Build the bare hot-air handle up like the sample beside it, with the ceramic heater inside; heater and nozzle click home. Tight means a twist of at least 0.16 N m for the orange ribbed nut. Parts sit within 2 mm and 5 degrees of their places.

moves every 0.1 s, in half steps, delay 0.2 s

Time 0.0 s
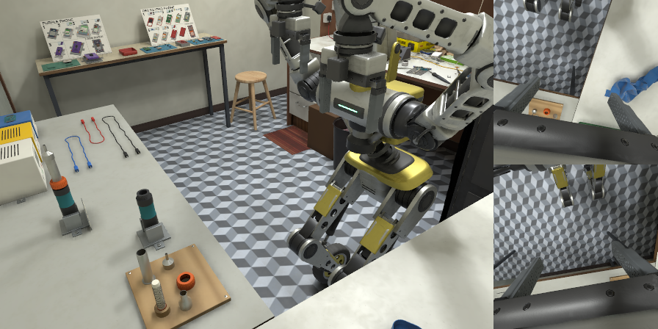C531 R527569491500600500552500415110e519537559 L546573408500600500553500415110e612547406

hold
R500494500 L500494500
R500482500e500482500 L500482500e500482500
R500464500e500464500 L500464500e500464500
R500452500e501456498 L500452500e499454502
R500450500e501458498 L500450500e498456503
R500454500e501458498 L500454500e499458502
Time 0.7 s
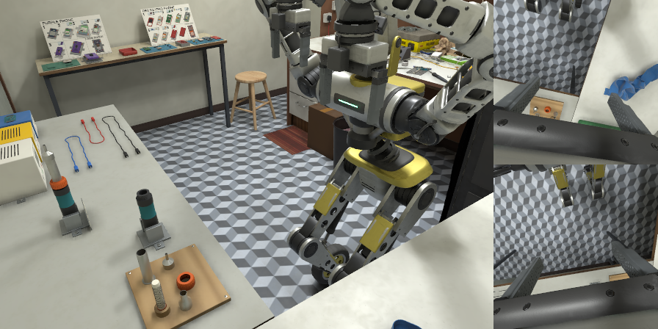C531 R527564491500600500552500415110e520533559 L546567408500600500553500415110e612543406

R500460500e500458500 L500458500e500458500
R500466500e499460502 L500466500e502460497
R500478500e498466503 L500478500e505468494
hold
hold
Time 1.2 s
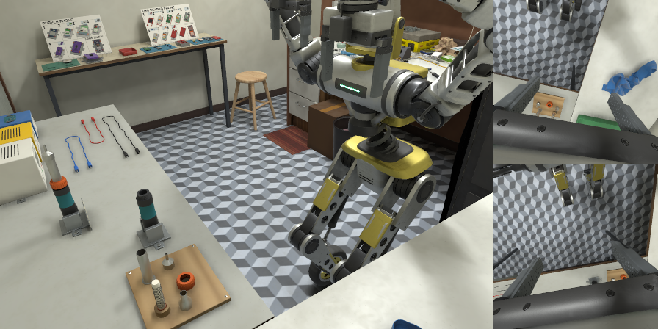C531 R527552491500600500552500415110e519520559 L546555408500600500553500415110e612529406

hold
hold
hold
B502500501
B510500506
B522500513
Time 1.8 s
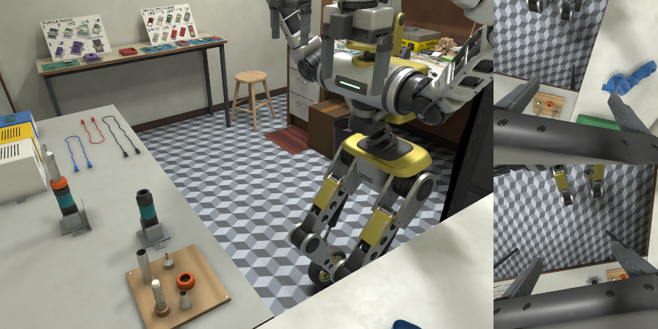C531 R527552491500600500552500415110e519520559 L546555408500600500553500415110e612529406

B534501521
B545501527
L500502497 B553501532
B559502535
B563502538
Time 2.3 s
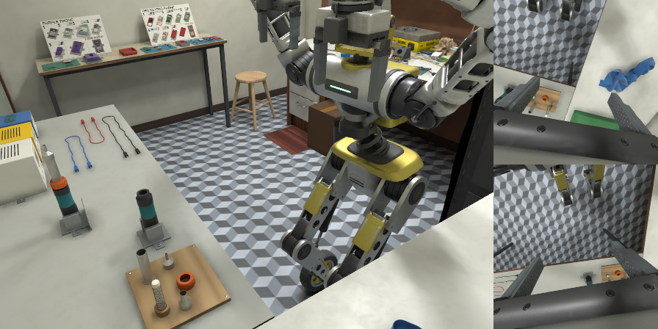C531 R517552480500600500557500418110e505520547 L541555398500600500557500418110e607529400

B564502539
L500500500 B562502538
B558503535
B553502532
B545501527
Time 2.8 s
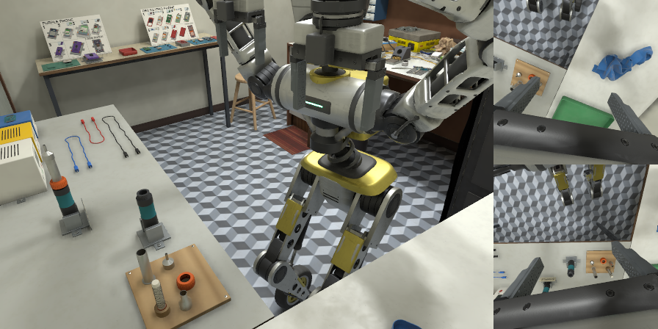C531 R494552449500600500568500427110e473520514 L529555371500600500568500427110e595529383

B534501521
B522501514
B511500507
L500498503
hold
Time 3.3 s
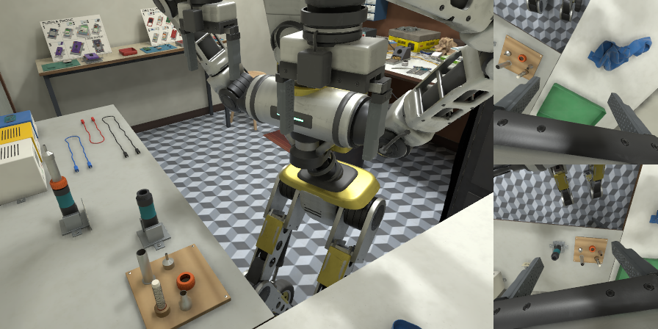C531 R482552426500600500575500434110e454520489 L524555352500600500575500434110e588529370

hold
hold
hold
hold
R492522481500500500494
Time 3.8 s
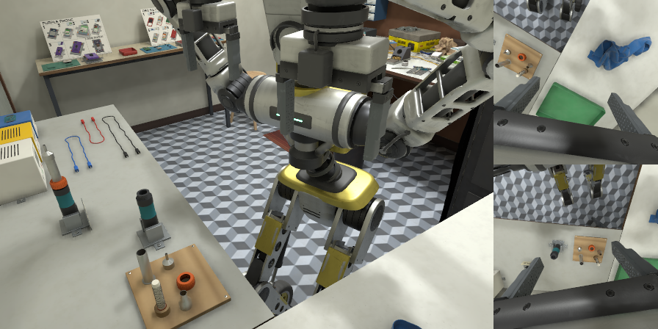C531 R482552427500600500575500434110e455520490 L524555353500600500575500434110e588529370

R480546460500500500484
R470566443
R466576435500500500491e484516455
R466580432e486518452
R467580430500500500490e485522446
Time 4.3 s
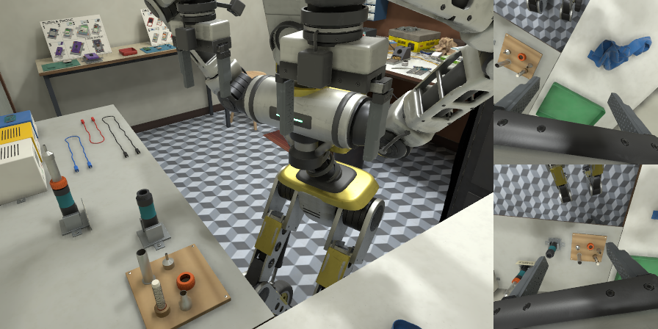C531 R477563417500600500575500434084e451523482 L524555353500600500575500434110e588529370

R465580429e485526444
R464580428499500502491e486530442
R464580431e489534442
R464580431498500499489e490538440
R464580431
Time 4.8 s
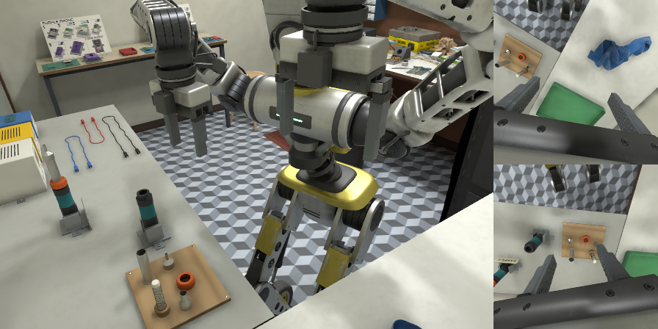C531 R469583400500600501575500434066e447528469 L524555353500600500575500434110e588529370

R466580432499500502487
R466582432499500502500
R467582430497500500492
R466584432e508560436
R468582436e513562440
